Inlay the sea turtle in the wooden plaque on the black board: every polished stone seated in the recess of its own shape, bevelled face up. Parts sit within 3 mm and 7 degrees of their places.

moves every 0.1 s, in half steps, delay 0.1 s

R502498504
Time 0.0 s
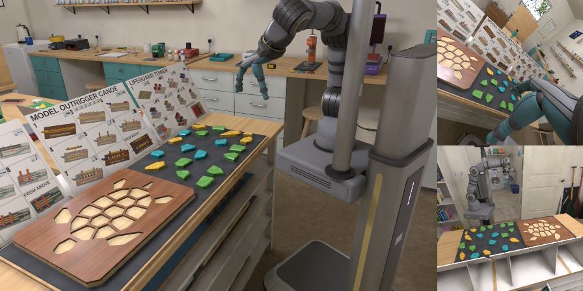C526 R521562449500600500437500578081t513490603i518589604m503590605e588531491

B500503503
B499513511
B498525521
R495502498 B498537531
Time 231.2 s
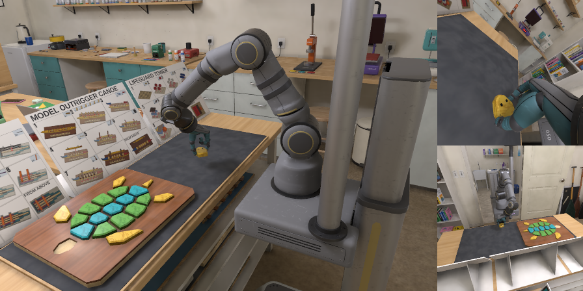C526 R478628496500600500570500571024t513514604i513563605m506538553e522536454

R398500366500416500500
R399500368497416500500
R398498369497416500500
R398498369498414501500
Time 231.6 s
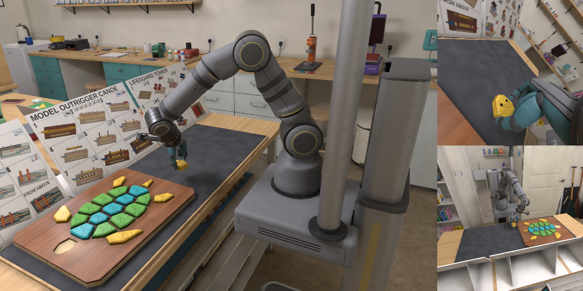C526 R463628477500600500535500594024t513514604i513563605m506538553e521536449

R395498369500414500500
R395500369500414500500
R393500370498416501500
R393500370498416501500
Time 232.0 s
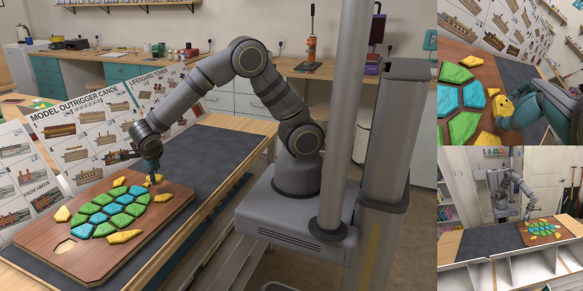C526 R446628455501600500488500599024t513514604i513563605m506538553e517538443

R395498372498416501500
R392498372498414501500
R393498373498414501500e456544485
R392500374498414501500e450552488
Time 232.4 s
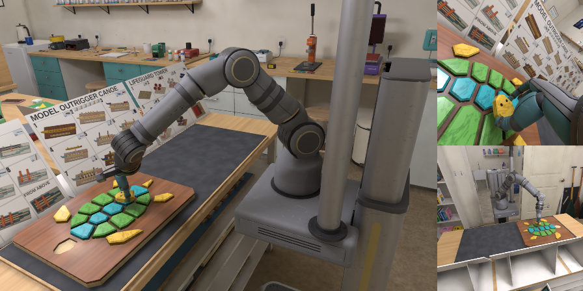C526 R427628431501600500439501579024t513514604i513563605m506538553e510545438

R392498374498416501500e447560488
R395498379498418504500e446568486
R402498386498424504500
R416506406498434504500
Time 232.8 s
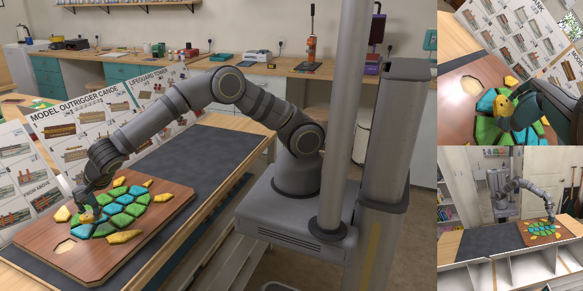C526 R410628411501600501410501544024t513514604i513563605m506538553e501556435

R434522430498450501500
R455532457498466501500
R475534480498482501500
R488526492
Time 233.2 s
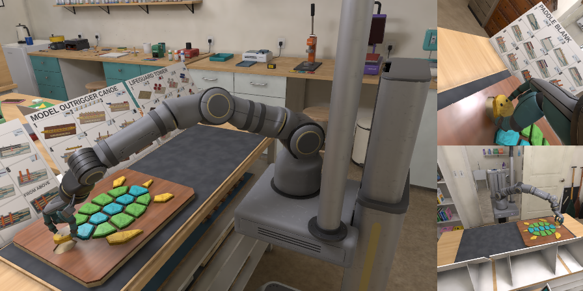C526 R402632401501600501403501523024t513514604i513563605m506538553e496565433

hold
hold
hold
hold
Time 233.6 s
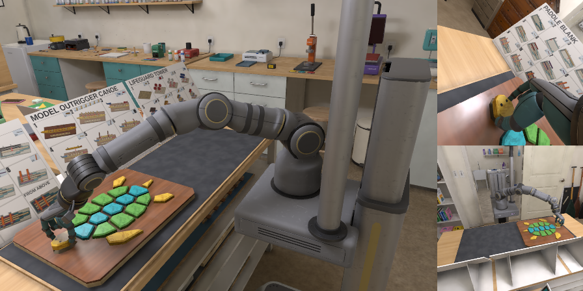C526 R401635400500600500402500521024t513514604i513563605m506538553e495568433

hold
hold
R501498504
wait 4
R501506502500498500500
R501516502500496500500
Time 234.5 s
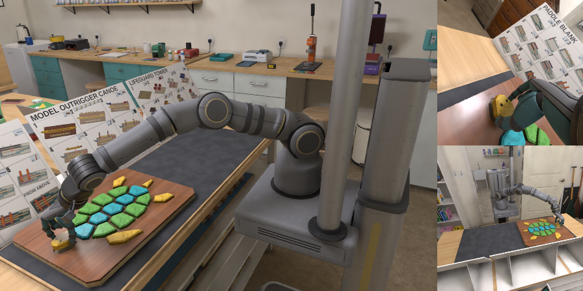C526 R401635401500600500402500521024t513514604i513563605m506538553e495568433

R501518504
R498514504
R498508501500498500500
R500504497500496500500
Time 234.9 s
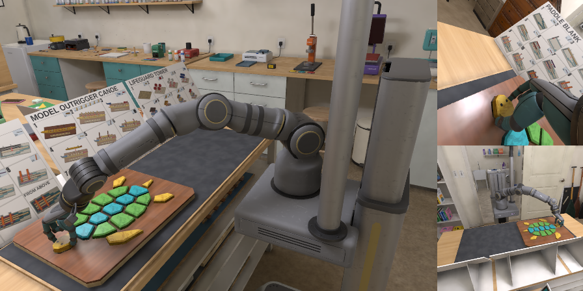C526 R401637401500600500402500519024t513514604i513563605m506538553e495569433

R504502499500500500500
R505500503500504500500
R504500505
R500500503500500500500
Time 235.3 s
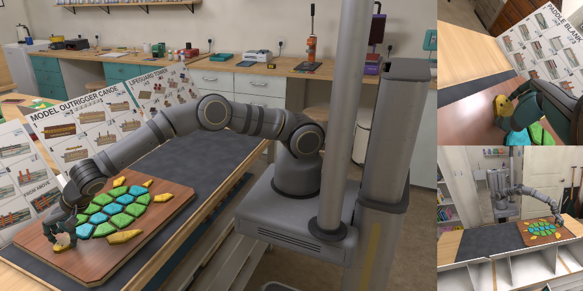C526 R401638401500600500402500519024t513514604i513563605m506538553e494569433

hold
hold
hold
hold
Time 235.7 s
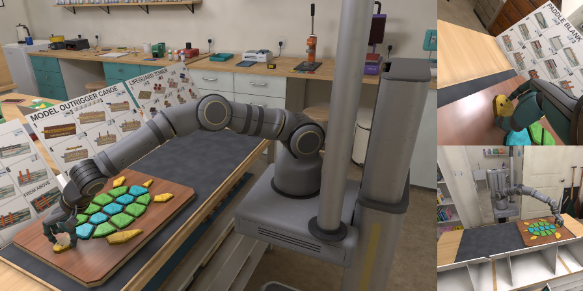C526 R401638401500600501402500519024t513514604i513563605m506538553e494569433

Rt500507499i501493499
R501496502t501500500i500499500
R501494502t500499500i500501500
R501490502t500499500i500502500
R503474503t500498500i500502500
R504458507500498500500t500497500i500502500
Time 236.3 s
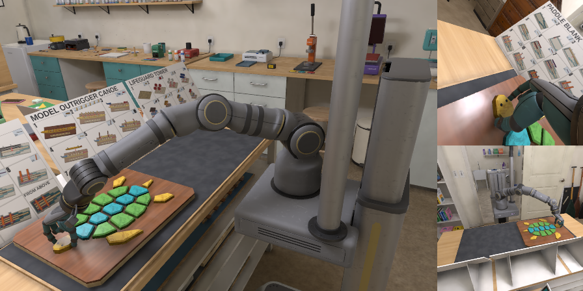C526 R401638401500600501402500519027t513512604i513565605m506538553e495569433

R513448518500492500500t500495500i500506500m500499504
R523448533500484500500m500500505
R541462557500474500500t500498500m500500505
R557476578499464498500m499500505
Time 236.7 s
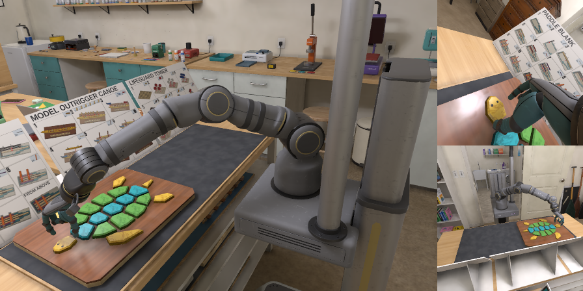C526 R403630404500600501401500514034t513507604i513570605m506537557e498560438

R573476600499452498500m499499504
R584468615499446498500m500499503e571422629
R592452624500440500500m500500502e583436645
R594440625500440500500
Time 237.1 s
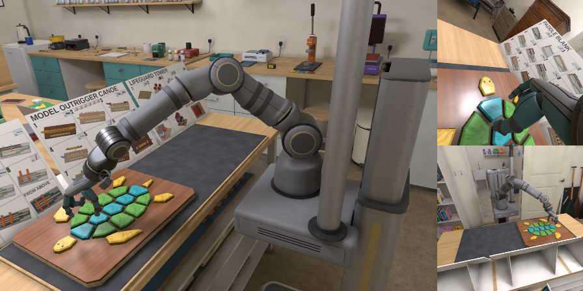C526 R414626419500600500401500488034t513507604i513571605m505536562e508547457

R589434619500442500500
R580434608499446498500
R562444587499456498500
R545458564497466500500
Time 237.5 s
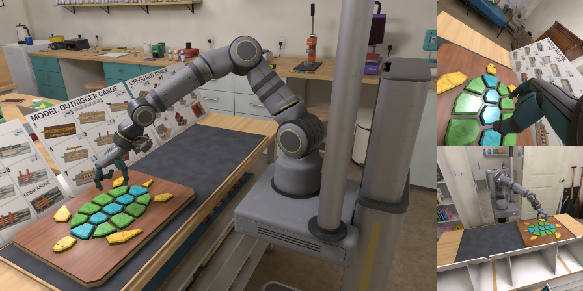C526 R427617436500600501408500461034t513507604i513571605m505537562e519543474

R527474540
R514486522499490498500
hold
hold
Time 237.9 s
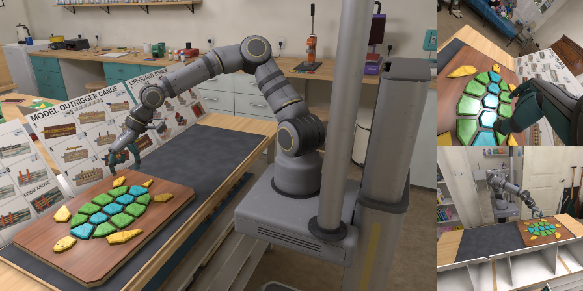C526 R433612444500600500414500448034t513507604i513571605m505537562e526545483

hold
hold
hold
hold
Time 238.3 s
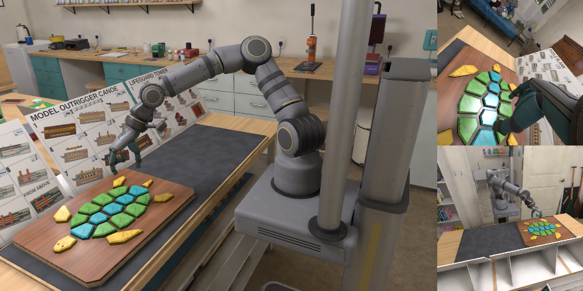C526 R433612444500600500415500448034t513507604i513571605m505537562e526545483

hold
hold
hold
hold
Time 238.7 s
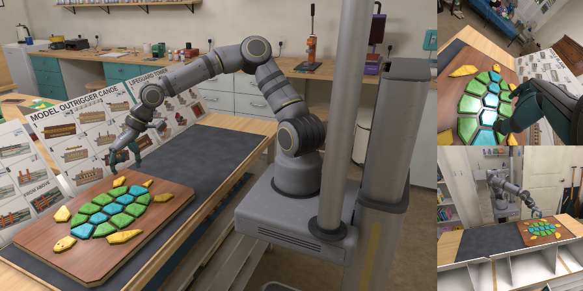C526 R433612444500600500415500448034t513507604i513571605m505537562e526545483

hold
hold
hold
hold
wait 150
done
